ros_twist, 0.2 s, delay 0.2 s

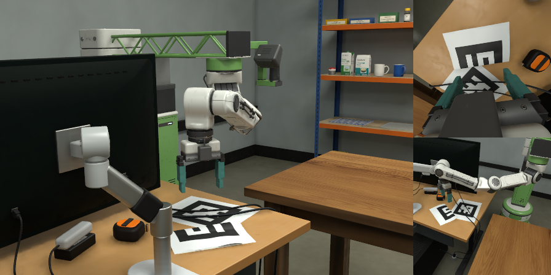R 688 -561 875, 0 0 -100, -51 -86 0, 94. Camera 1476 -1463 1250, -63 75 -20, 76 64 -2

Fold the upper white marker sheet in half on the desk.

twist: {linear: {x: 0.001, y: 0.000, z: 0.000}, angular: {x: 0.00, y: 0.00, z: 0.00}}
gripper: {position: 0.094}
